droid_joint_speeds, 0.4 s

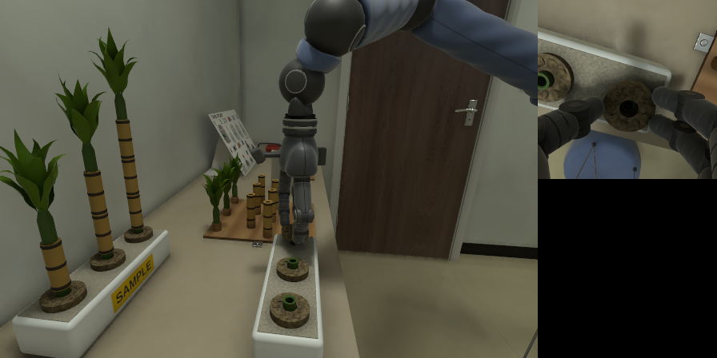R joints 119 7 -118 86 -67 30 -117, 820 78 101, 0 0 -100, 25 -97 0, 45, tips 0 -34 176, 15 33 178, -15 33 177. Torso joints 464. Base. Camera 796 566 344, 15 -94 -29, -99 -16 1

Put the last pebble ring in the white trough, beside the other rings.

[-0.02, 0.00, 0.00, 0.00, 0.01, -0.02, 0.01, 0.80, 0.000, 0.000, 0.000, 0.000, 0.000, 0.000, 0.000, 0.000, 0.000, 0.001, 0.000, 0.000, 0.000]
